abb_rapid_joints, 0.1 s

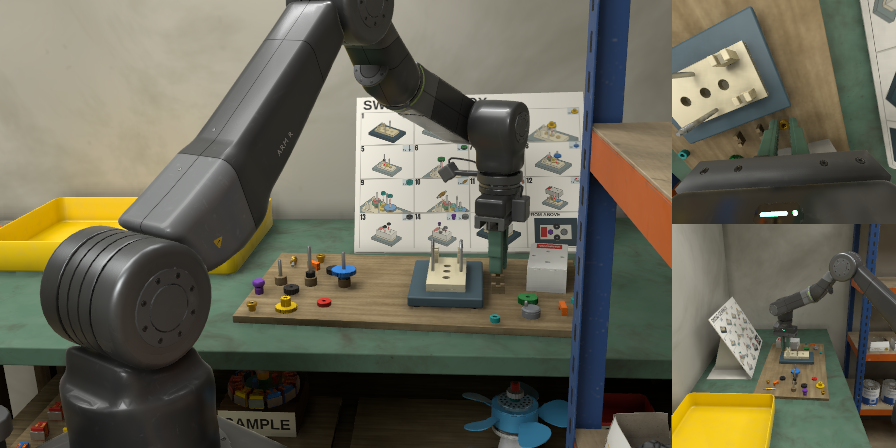R joints -2 61 53 0 65 -100, 723 -42 34, 0 0 -100, 98 21 0, 15. Torso joints 440. Base. Camera -322 -582 467, 73 61 -30, 63 -77 -4
MoveAbsJ [-2.0,61.0,53.4,0.0,65.4,-100.3], vmax, fine, tool0;
g_MoveTo 14.5;
Set_torso [440.1];
Set_base [0.0,0.0,0.0];

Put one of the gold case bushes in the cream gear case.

MoveAbsJ [-2.1,59.8,53.8,0.0,66.2,-100.2], vmax, fine, tool0;
g_MoveTo 0.0;
Set_base [-0.1,0.1,0.0];
